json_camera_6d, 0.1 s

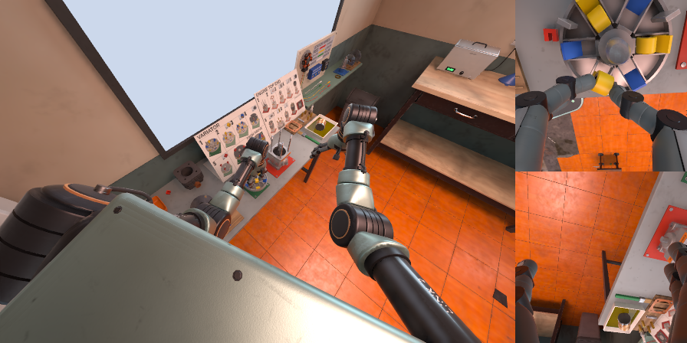R 300 -47 708, 2 47 88, -90 -38 22, 126, tips 0 -75 146, 12 74 147, -12 74 147. L -1 41 846, 0 56 83, 77 -53 36, 27, tips 0 17 146, 12 -14 146, -12 -41 147. Base. Camera 854, 0 -56 -83
{"right": {"position": [0.300, -0.047, 0.708], "rotation": [-0.436, 0.796, -0.420, -0.900, -0.375, 0.223], "gripper": 0.126, "thumb": [0.000, -0.075, 0.146], "index": [0.012, 0.074, 0.147], "middle": [-0.012, 0.074, 0.147]}, "left": {"position": [-0.001, 0.041, 0.846], "rotation": [-0.639, -0.638, 0.430, 0.769, -0.529, 0.359], "gripper": 0.027, "thumb": [0.000, 0.017, 0.146], "index": [0.012, -0.014, 0.146], "middle": [-0.012, -0.041, 0.147]}, "base": [0.000, 0.000, 0.000]}

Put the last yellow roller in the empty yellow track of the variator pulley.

{"right": {"position": [0.299, -0.047, 0.707], "rotation": [-0.436, 0.796, -0.419, -0.900, -0.375, 0.223], "gripper": 0.126, "thumb": [0.000, -0.075, 0.146], "index": [0.012, 0.074, 0.147], "middle": [-0.012, 0.074, 0.147]}, "left": {"position": [-0.002, 0.045, 0.853], "rotation": [-0.641, -0.640, 0.424, 0.768, -0.534, 0.354], "gripper": 0.023, "thumb": [0.000, 0.015, 0.145], "index": [0.012, -0.010, 0.145], "middle": [-0.012, -0.041, 0.147]}, "base": [0.000, 0.000, 0.000]}
